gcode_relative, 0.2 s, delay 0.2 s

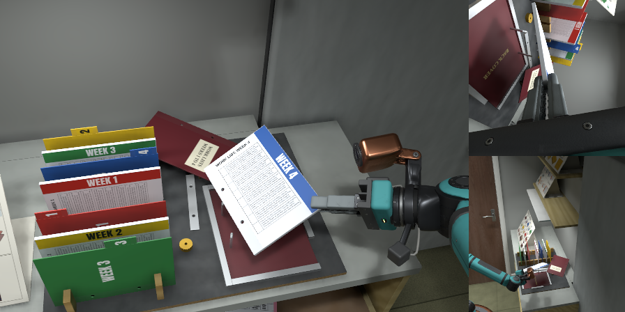R 441 -365 966, 89 28 -35, 19 46 87, 5. Base. Camera 294 137 1572, 38 -59 -71, -81 -58 5

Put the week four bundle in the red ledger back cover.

G91 G1 X-0.1 Y5.3 Z-11.0 A5.3 B-2.0 C-3.1 S0.0
